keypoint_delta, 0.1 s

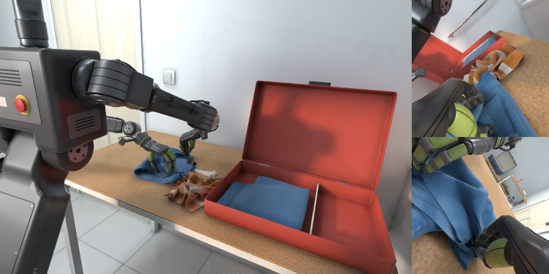R -76 472 1113, -3 97 25, -99 -5 9, 0, tips 13 47 122, 21 56 127, 2 54 127, -13 47 121, -27 49 109. L -162 471 919, 29 95 -10, -89 31 33, 45, tips 15 -17 124, 21 -77 125, 4 -77 125, -13 -77 122, -28 -79 110. Base. Camera 501, 1 33 95, 100 -4 0

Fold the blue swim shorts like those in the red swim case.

R500500500500500501500500501t505522488i498480492m502489494r500500500l500500500 L499503496494502501503499498t500501500i500500500m500500500r500500500l500500500 B500500500
